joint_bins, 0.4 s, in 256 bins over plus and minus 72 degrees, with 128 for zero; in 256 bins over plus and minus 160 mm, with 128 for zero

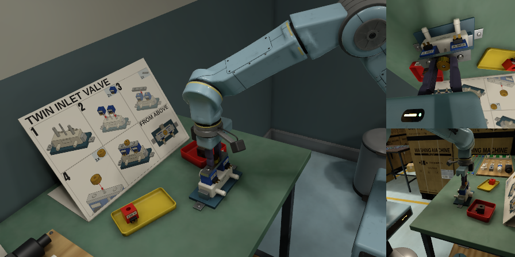R joints -40 32 -13 88 -11 71 5, 527 282 99, 0 1 -100, 1 100 1, 24. Torso joints 446. Base. Camera 160 803 603, 53 -66 -53, -82 -57 -11

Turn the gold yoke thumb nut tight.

117 132 106 126 141 132 201 58 128 128 128 128
